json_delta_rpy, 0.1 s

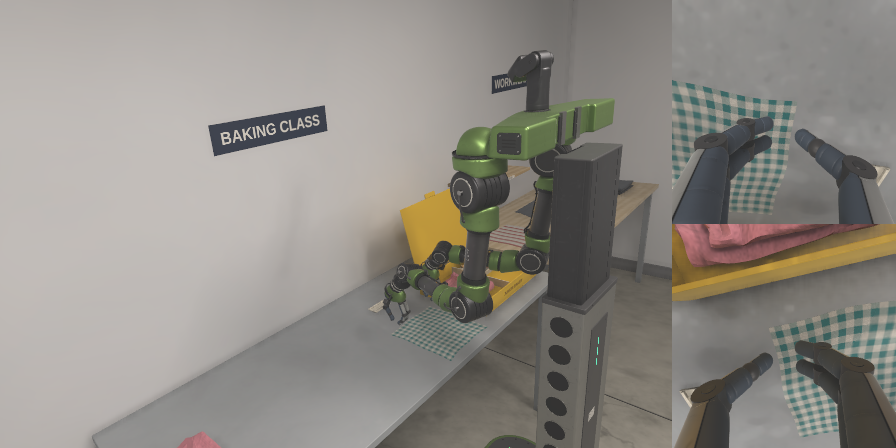R 529 -121 72, 2 2 -100, -100 8 -1, 24, tips 0 -21 145, 12 20 146, -12 20 146. L 520 114 71, 2 -1 -100, 99 14 2, 24, tips 0 21 145, 12 -20 146, -12 -20 146. Base. Camera -563 1288 1040, 72 -61 -32, -67 -74 -10

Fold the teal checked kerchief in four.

{"right": {"position": {"x": 0.8, "y": 0.0, "z": -5.4}}, "left": {"position": {"x": 0.5, "y": -0.2, "z": -5.2}, "grip": 0.18}}
